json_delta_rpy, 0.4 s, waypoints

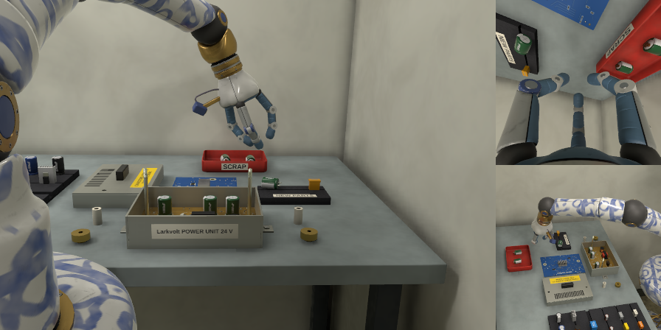R 713 -72 90, 20 -37 -91, 97 20 13, 34, tips 0 -25 147, 21 12 146, -22 13 147. Base. Camera -151 -278 274, 93 25 -26, 26 -97 2

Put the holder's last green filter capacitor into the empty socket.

{"arm": {"position": {"x": -79.4, "y": -43.2, "z": -22.1}, "rotation": {"roll": -16.3, "pitch": -3.4, "yaw": -23.4}, "index": {"index_x": 0.3, "index_y": 0.1, "index_z": 0.1}, "middle": {"middle_x": 0.1, "middle_y": -0.1, "middle_z": 0.0}}, "base": {"forward": -0.1, "left": 0.0, "turn_left": 0.0}}
